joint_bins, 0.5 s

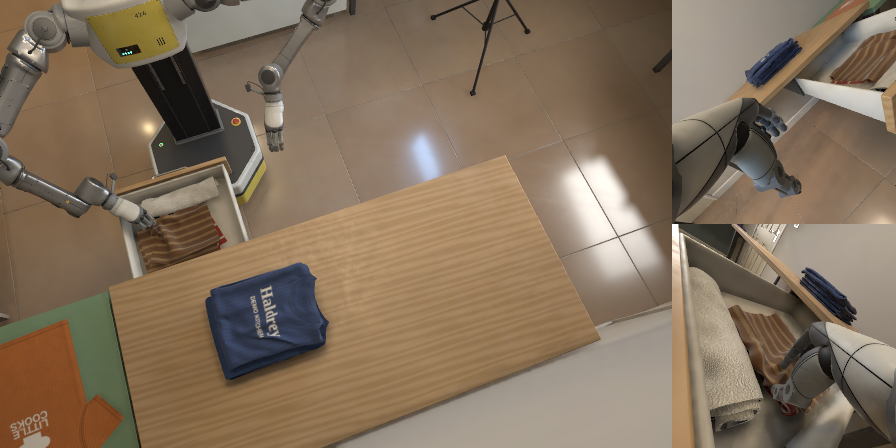R joints 56 59 -115 88 -84 -22 163, 514 -227 717, 17 17 -97, 70 67 24, 16, tips 15 28 134, 16 73 136, 7 47 80, -11 43 71. L joints 11 82 -73 130 -29 -41 100, 403 314 832, 17 -4 -98, -95 26 -17, 79, tips 11 -3 134, 25 -99 135, 7 -99 135, -11 -99 131. Torso joints 774. Base. Camera 1333 218 2459, -31 11 -94, 34 94 0

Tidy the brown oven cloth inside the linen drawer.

115 121 133 121 147 120 112 39 128 128 128 128 128 128 128 128 128 128 128 128 128 128 128 128 128 128 128 195 128 128 128 128 128 128 128 128 128 128 128 128 128 128 128 128
